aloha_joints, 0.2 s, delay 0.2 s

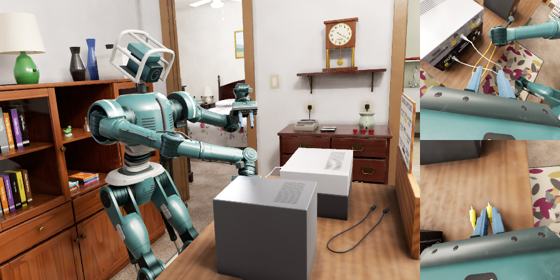R joints 74 -15 -98 37 -136 97 119, 585 -32 18, 33 -61 -72, -88 -47 0, 11. L joints 30 63 1 126 -86 86 -6, 412 254 262, 44 -53 -72, -77 -64 0, 33. Torso joints 355. Base. Camera 1203 -934 494, -64 75 -20, 77 64 -6
[0.523, 1.106, 0.014, 2.197, -1.497, 1.505, -0.099, 0.30, 1.287, -0.266, -1.708, 0.644, -2.368, 1.684, 2.080, 0.10, 0.355, 0.000, 0.000, 0.000]

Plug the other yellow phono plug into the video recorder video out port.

[0.667, 0.936, -0.296, 2.165, -1.754, 1.447, -0.009, 0.30, 1.385, -0.059, -1.694, 1.073, -2.355, 1.766, 2.073, 0.00, 0.355, 0.000, 0.000, 0.000]
